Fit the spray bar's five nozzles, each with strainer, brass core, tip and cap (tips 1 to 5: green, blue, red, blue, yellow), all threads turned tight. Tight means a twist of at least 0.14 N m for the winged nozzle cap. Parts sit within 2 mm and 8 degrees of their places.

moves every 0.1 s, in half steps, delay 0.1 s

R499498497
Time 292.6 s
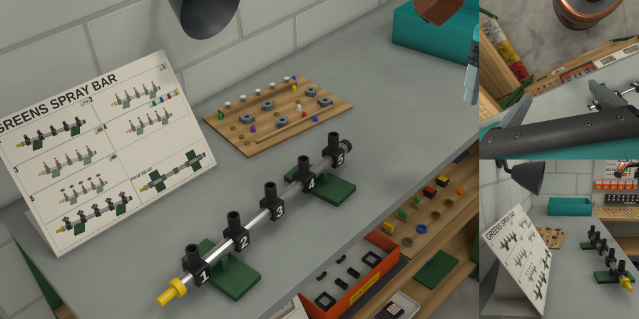C538 R597628444500600500413500451110

B504498500
B514493500
B528485500
R499500502 B540479500
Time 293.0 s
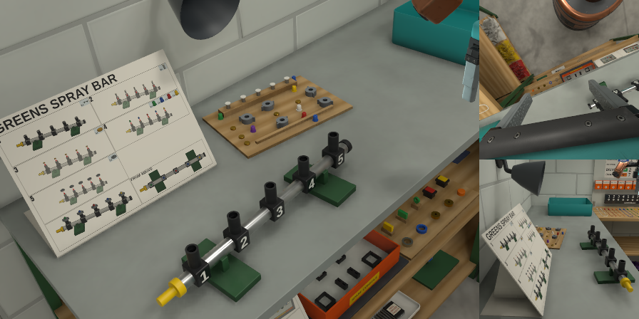C538 R597628448500600500413500451110

B548474500
B552473500
B551473500
B546476500
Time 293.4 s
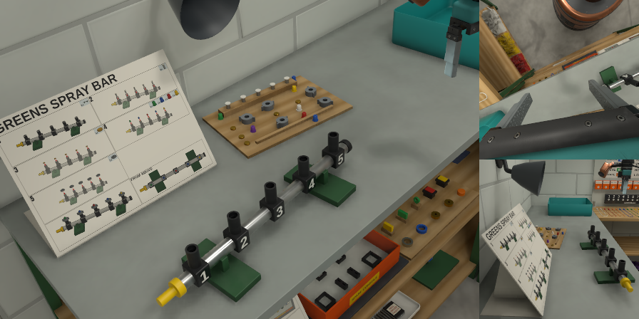C538 R596628472500600500413500451110

B536481500
B524488500
B510495500
hold
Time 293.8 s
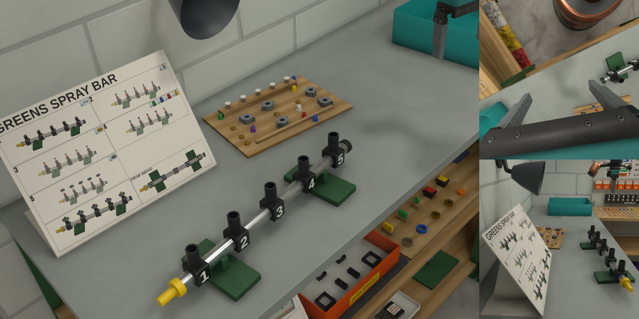C538 R596628487500600500413500452110

hold
hold
hold
hold
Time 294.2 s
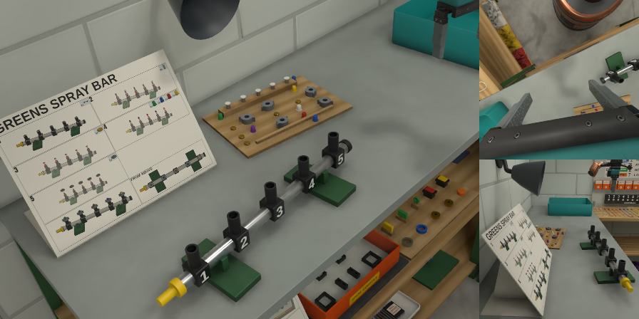C538 R596628486500600500413500452110

hold
R479502509511500506500
R461506522521500512500
R442510534538500522500
R433510542552500529500
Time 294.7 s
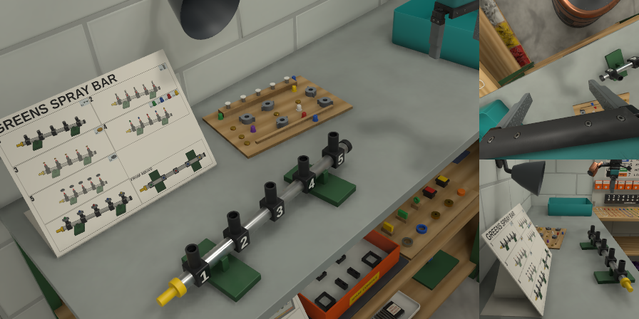C538 R594629488498600504413500451110

R427508545563500535500
R428506545566500535500
R433506542557500529500
R443504533541502522500
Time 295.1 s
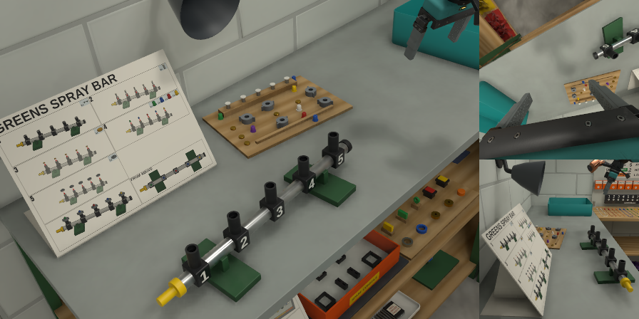C538 R583631495481593533413500451110

R462504523525502513500
hold
hold
hold
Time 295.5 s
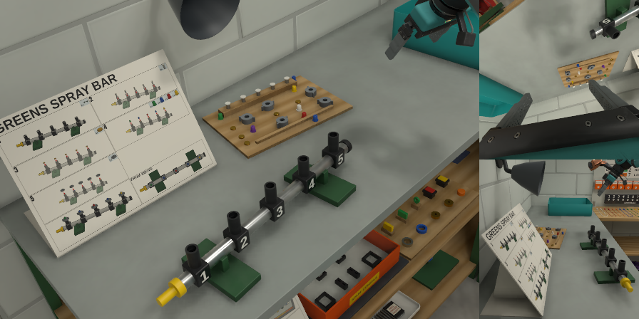C538 R576632500473583549412500452110

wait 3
R499496496
R498494494
hold
hold
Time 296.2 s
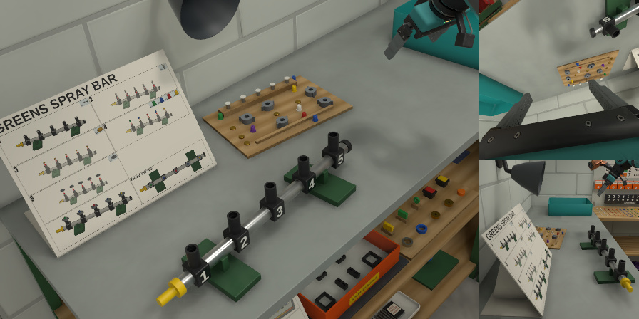C538 R575631500473583549412500452110

hold
hold
E495508
E479530
E456562
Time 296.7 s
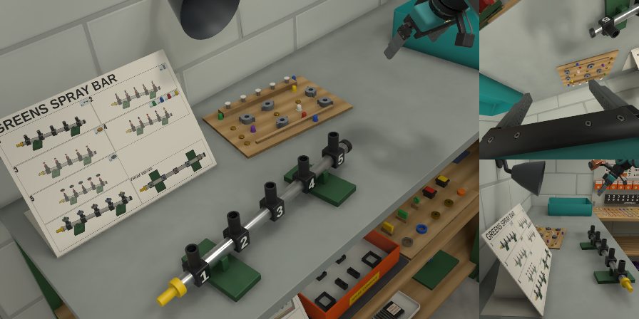C538 R575631500473583549412500452110

E432595
E413621
E404635
E405634
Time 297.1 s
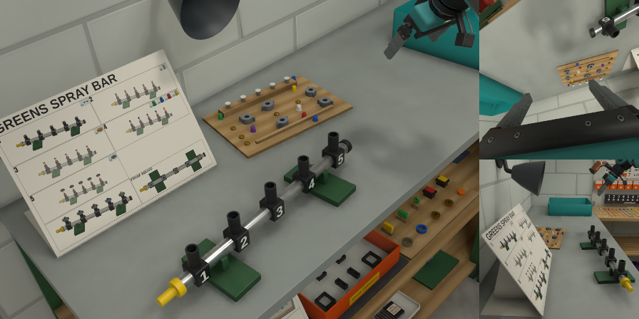C538 R575631500473583549412500452110

E417617
E438587
hold
hold
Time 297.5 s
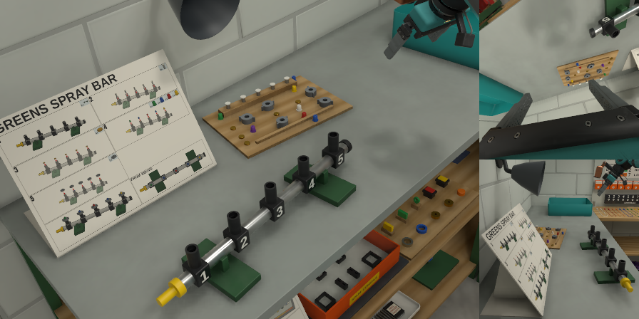C538 R575631500473583549412500452110

hold
hold
hold
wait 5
R483506506502500501460
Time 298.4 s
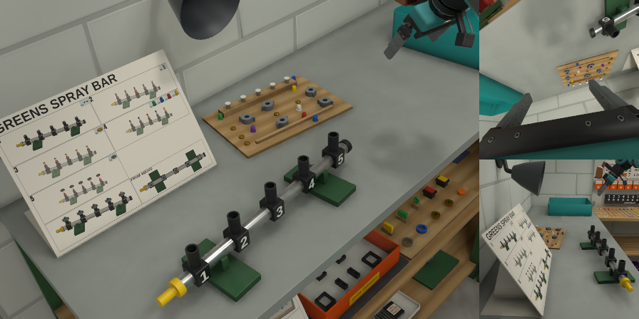C538 R575631500473583549412500452110

R464516516502498501460
R433530531500498500460
R409540545500496500460
R385550558500494500460
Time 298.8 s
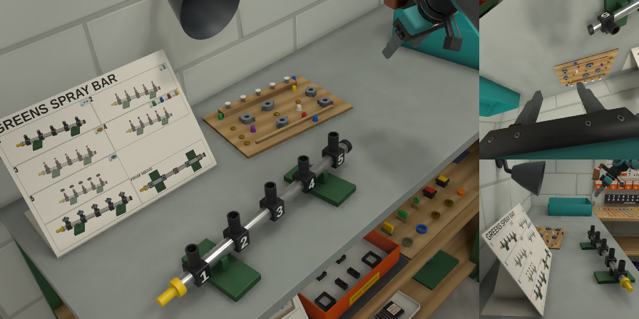C538 R569634503472583549413500451056

R371558563500490500500
R360562567500486500500
R357564569502484501500
R356564569502482501500
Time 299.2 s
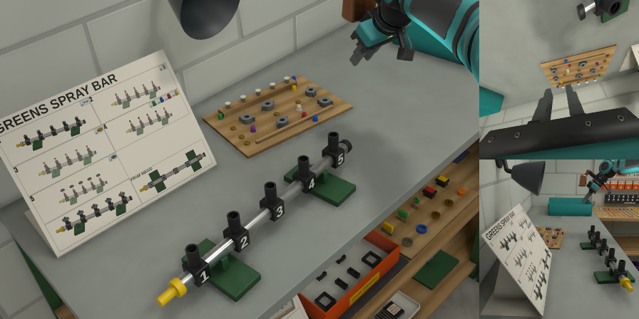C538 R549644513470583547415500447026

R356564568502478501500
R354564568502476501500
R355564570502474501500
R355564569502474501500
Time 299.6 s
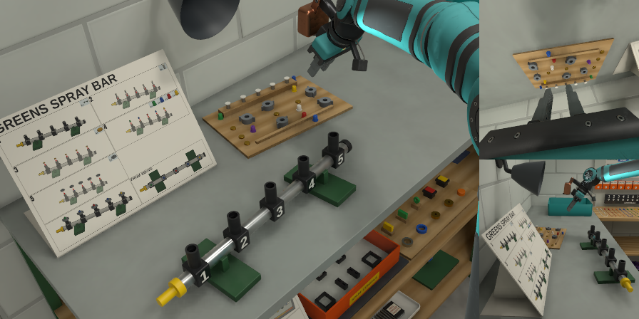C538 R526655525465583544422501437026

R356564570500476503500
R355564569500478503500
R357566568501480501500
R358566569501482501500
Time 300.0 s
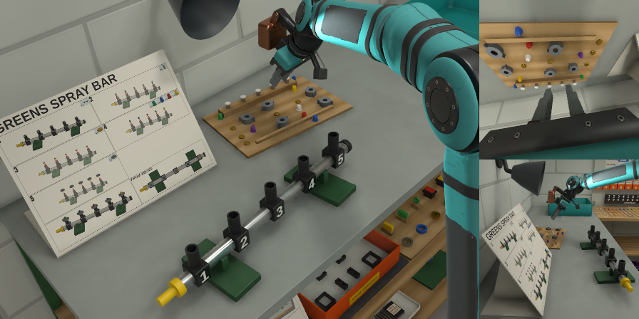C538 R503665536459583539431500428026

R362568569501484501500
R372566563501488501500
R386562555501492502500
R415550541
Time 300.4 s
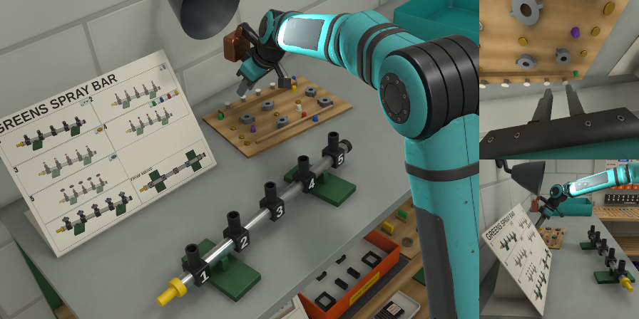C538 R482677547456583536437500422026

R441540529
R468524515
hold
R494502499500498500500
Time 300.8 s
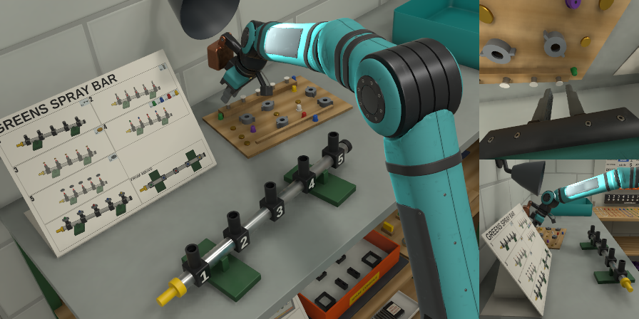C538 R472683552456582535438500422026

hold
hold
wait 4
R500506497
R500514497
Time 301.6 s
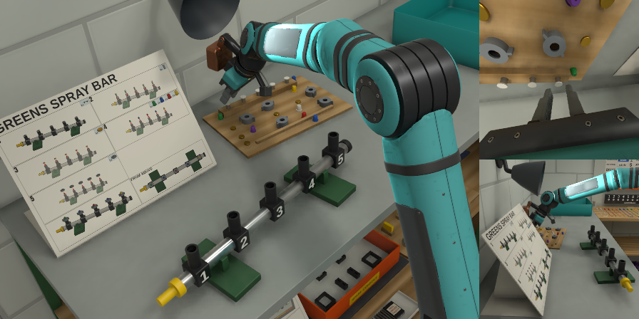C538 R472684552455582535439500421026

R500520497
R499520498
R499514498
hold
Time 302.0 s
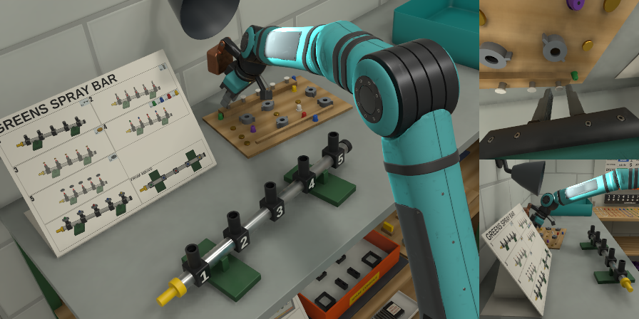C538 R472687552455582535439500421026

hold
R500498497500500500486
hold
hold
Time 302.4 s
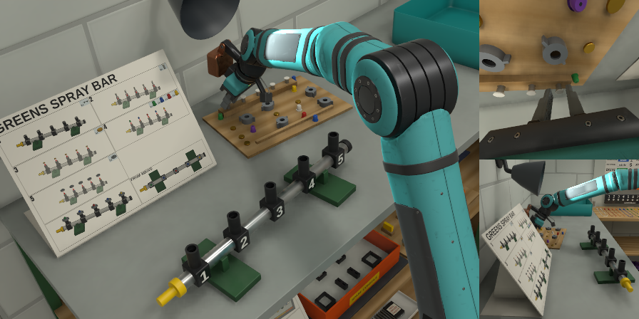C538 R472688552455582535439500421026

hold
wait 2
R502478499
R502458499
R504442492
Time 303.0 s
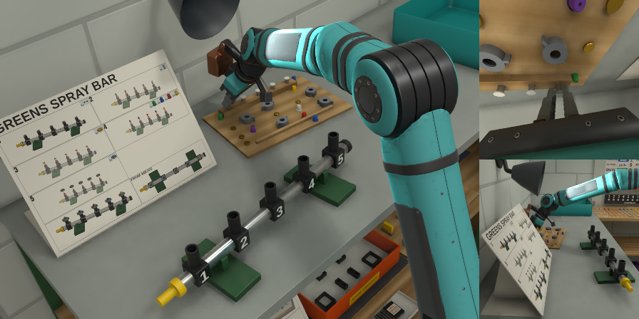C538 R472687552455583535439500421014

R508440484
R521458458
R536476432
R548492399
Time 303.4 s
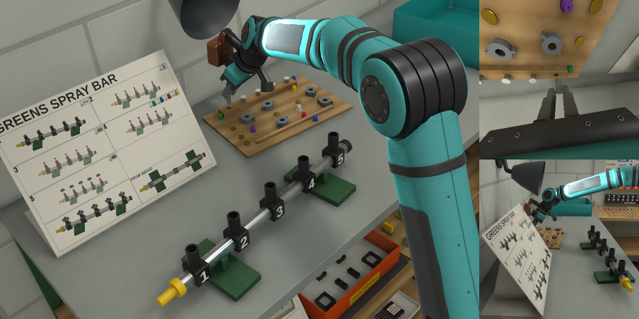C538 R474679548455583535439500421014

R553500375
R541500354
R527492342
R509486336
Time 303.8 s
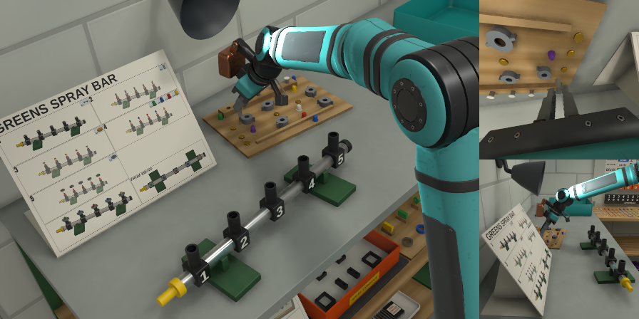C538 R481679529455582535438500421014

R496480336
R487476337
R480474338
R477470338
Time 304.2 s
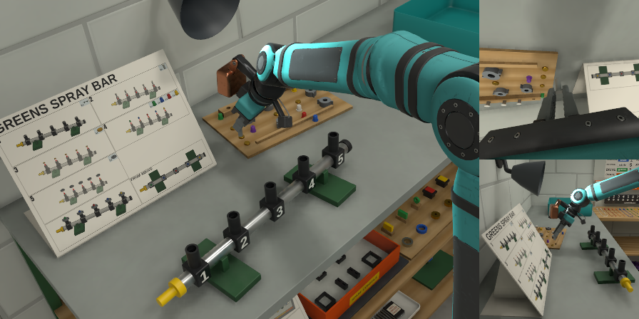C538 R480676503455582535438500421014

R473470339
R470468338
R468468339
R467466341
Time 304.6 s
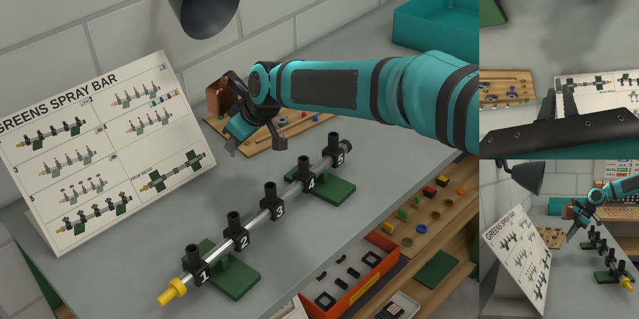C538 R476671478456582535438500421014

R467466341
R465466342
R465466342
R464468340
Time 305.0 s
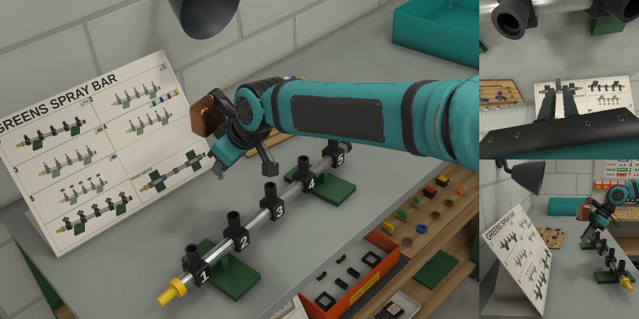C538 R470666453456582535438501421014

R464468340
R465470339
R466470343
R468476355
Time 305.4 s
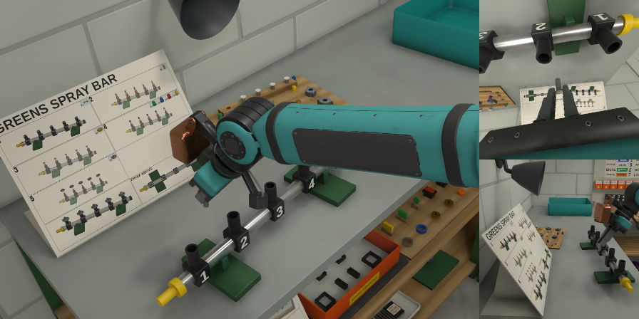C538 R464662428456582535438501421014

R471482373
R478492400
R483500430
R491504459
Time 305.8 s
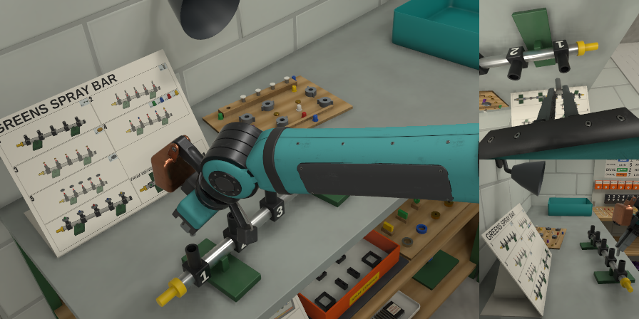C538 R460659408456582535438501421014

hold
hold
hold
hold
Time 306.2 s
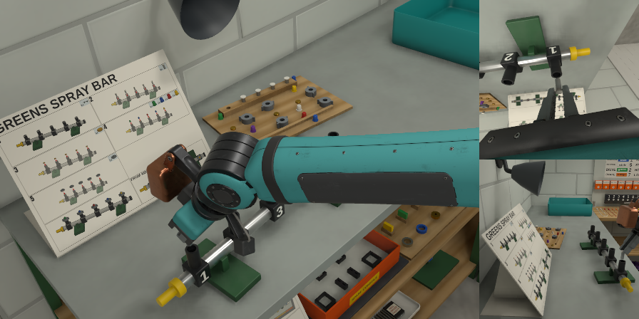C538 R459660405455582535439500421014

hold
hold
hold
R503498500
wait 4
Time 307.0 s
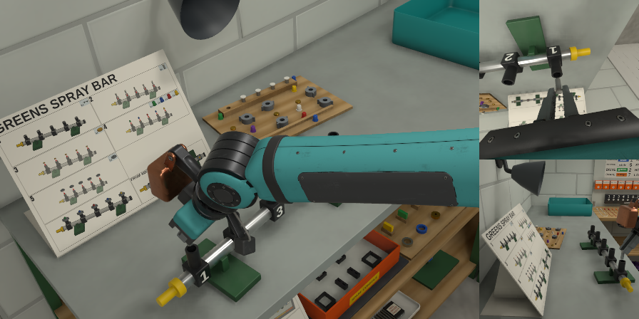C538 R459660405455583535439500421014

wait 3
R502504496
R504510495
R505518494
R504522495
R502526496
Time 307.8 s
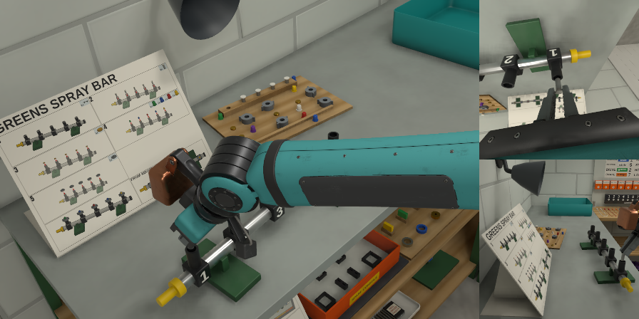C538 R460662404455583535439500421014

R502526499
R502526499
R502522499
hold
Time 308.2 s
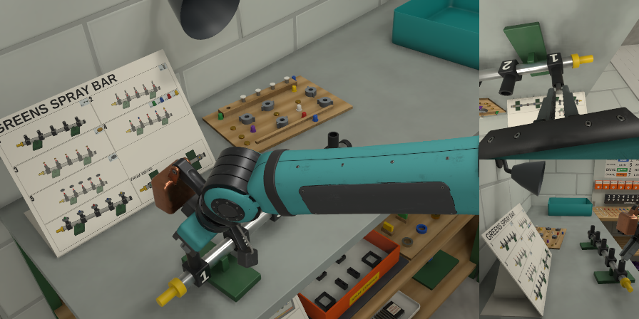C538 R460667404455583535439500421014

R502506499
hold
hold
R502500499500500500508
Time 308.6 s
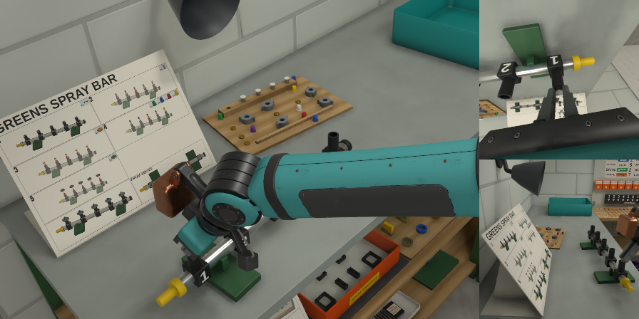C538 R460668404455582535439500421014

hold
hold
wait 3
R504484505
R507474515
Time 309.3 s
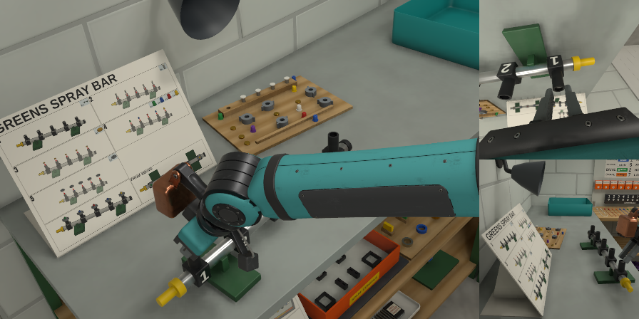C538 R460668404455583535439500421022

R516474543
R525484574500500500504
R536498611
R544506638
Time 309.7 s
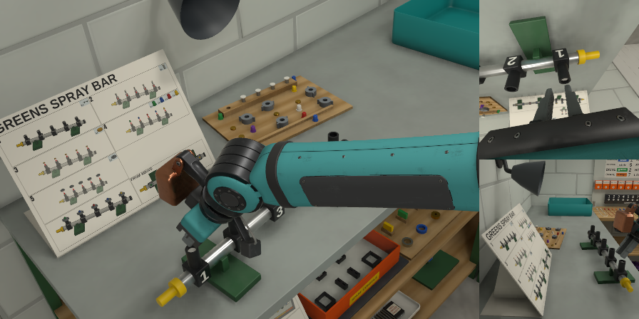C538 R462665410455583534439500421027

R550510653
R553512661
R556512664
R557514666
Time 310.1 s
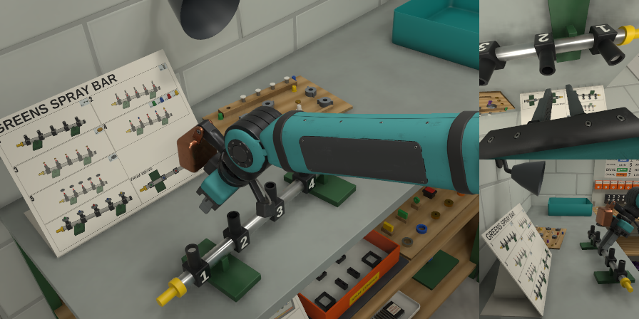C538 R468667432455583534439499421026

R555514667503502500500
R555514667
R554514665502500499500
R553516666499498496500
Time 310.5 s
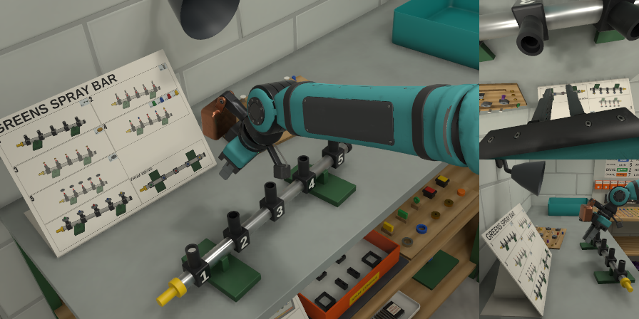C538 R477669459455582534439499421026

R550516666497496492500
R548518668496494491500
R543518666494494489500
R538518666492492489500
